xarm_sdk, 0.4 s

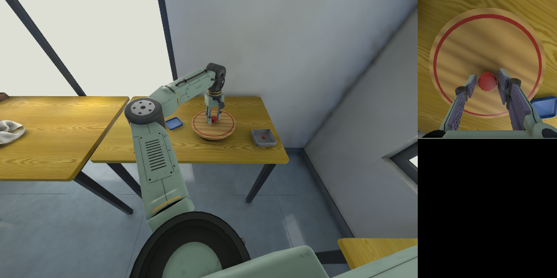R 815 -195 88, 0 0 -100, -18 98 0, 44. Base. Camera 233 -19 581, 65 -17 -74, -24 -97 0
arm.set_servo_cartesian([815.0, -194.6, 88.1, 179.9, 0.0, -169.6])
arm.set_gripper_position(313)
base.move(0.0, 0.0, 0.0)

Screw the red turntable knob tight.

arm.set_servo_cartesian([814.8, -194.7, 87.6, 179.9, 0.0, -114.5])
arm.set_gripper_position(30)
base.move(0.0, 0.2, 0.0)
